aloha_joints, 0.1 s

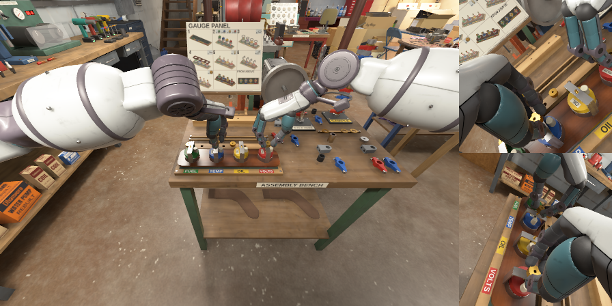R joints 127 56 -88 109 112 -56 -33, 689 -128 104, 1 6 -100, 17 98 6, 11, tips 21 42 153, 34 73 154, 9 73 154. L joints 117 44 -75 126 52 -84 65, 685 43 113, 6 -1 -100, -97 25 -6, 11, tips 22 -42 154, 34 -71 154, 9 -75 155. Torso joints 275. Base. Head 0 43. Camera 262 0 449, 73 0 -68, 0 -100 0
[2.034, 0.767, -1.314, 2.203, 0.911, -1.460, 1.137, 0.09, 0.022, -0.042, 0.154, 0.034, -0.071, 0.154, 0.009, -0.075, 0.155, 2.212, 0.985, -1.543, 1.911, 1.949, -0.981, -0.575, 0.09, 0.021, 0.042, 0.153, 0.034, 0.073, 0.154, 0.009, 0.073, 0.154, 0.275, 0.000, 0.000, 0.000, 0.001, 0.750]

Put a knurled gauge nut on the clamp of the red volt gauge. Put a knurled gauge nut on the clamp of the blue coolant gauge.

[2.026, 0.773, -1.316, 2.205, 0.903, -1.453, 1.135, 0.00, 0.021, -0.053, 0.151, 0.033, -0.068, 0.153, 0.009, -0.068, 0.152, 2.210, 0.984, -1.545, 1.910, 1.948, -0.980, -0.576, 0.00, 0.022, 0.052, 0.150, 0.033, 0.069, 0.153, 0.009, 0.069, 0.153, 0.275, 0.000, 0.000, 0.000, 0.002, 0.751]
